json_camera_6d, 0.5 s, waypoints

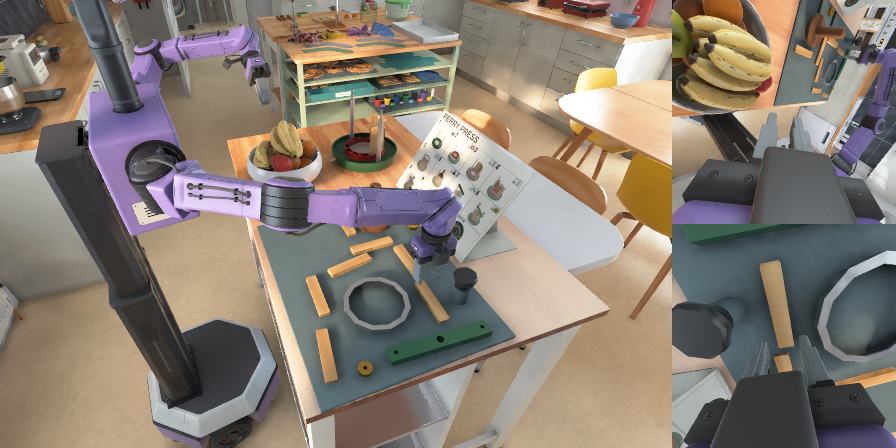R 226 126 944, 0 77 64, -94 21 -25, 41. L -233 -411 1250, 33 94 -4, 32 -15 -94, 20. Base. Camera 1674, -1 -77 -64
{"right": {"position": [0.226, 0.126, 0.944], "rotation": [0.330, 0.599, -0.730, -0.944, 0.212, -0.252], "gripper": 0.041}, "left": {"position": [-0.233, -0.411, 1.250], "rotation": [0.889, -0.296, 0.350, 0.319, -0.150, -0.936], "gripper": 0.020}, "base": [0.000, 0.000, 0.000]}

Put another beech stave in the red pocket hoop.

{"right": {"position": [0.227, 0.166, 0.977], "rotation": [0.328, 0.597, -0.732, -0.945, 0.218, -0.245], "gripper": 0.041}, "left": {"position": [-0.234, -0.411, 1.250], "rotation": [0.889, -0.296, 0.349, 0.318, -0.150, -0.936], "gripper": 0.020}, "base": [0.000, 0.000, 0.000]}
